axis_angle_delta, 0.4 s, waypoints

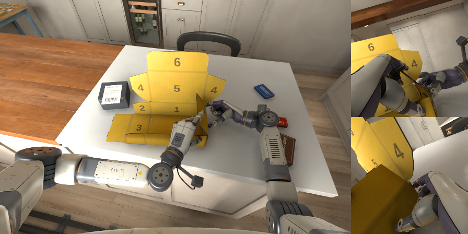R 553 -131 55, -21 94 -28, 96 25 11, 57, tips 15 -1 126, 14 98 126, 6 44 66, -10 42 59, -21 41 54. L 459 -87 108, 65 -57 -51, -59 6 -81, 61, tips 16 4 125, 15 -100 126, 6 -44 74, -10 -40 66, -21 -39 59. Base. Head 0 52. Camera 125 0 592, 62 0 -79, 0 -100 0

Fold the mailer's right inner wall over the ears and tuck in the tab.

right position: 0.0 0.0 -0.1; rotation: -0.52 -0.12 0.85 0.3; gripper: 5.5; thumb: 0.0 -0.1 0.0; index: 0.1 -0.4 0.1; middle: 0.0 0.0 0.0; ring: 0.0 -0.1 0.0; little: 0.1 -0.1 0.1
left position: 1.1 1.2 -1.9; rotation: -0.31 0.83 0.47 25.2; gripper: 4.1; thumb: -0.2 -0.8 0.0; index: 0.0 0.3 0.1; middle: 0.0 0.0 -0.5; ring: 0.0 0.0 -0.4; little: 0.0 0.0 -0.4
base: 0.0 0.0 0.0
